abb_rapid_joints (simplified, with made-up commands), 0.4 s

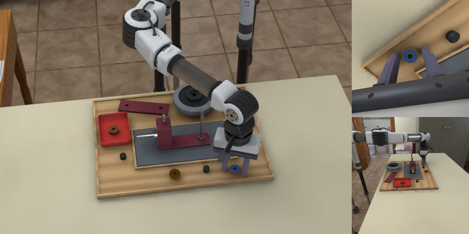R joints 18 93 -95 79 -87 85 63, 801 215 26, 1 0 -100, -4 -100 0, 42. Torso joints 602. Base. Camera 1763 281 1227, -67 -15 -73, -21 98 -1
MoveAbsJ [18.5,92.6,-95.1,79.3,-86.8,85.4,63.1], v10, fine, tool0;
g_MoveTo 42.0;
Set_torso [601.6];
Set_base [0.0,0.0,0.0];

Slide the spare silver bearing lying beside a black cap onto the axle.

MoveAbsJ [18.3,92.6,-95.1,79.2,-86.8,85.4,63.2], v10, fine, tool0;
g_MoveTo 0.1;
Set_base [0.1,0.0,0.0];
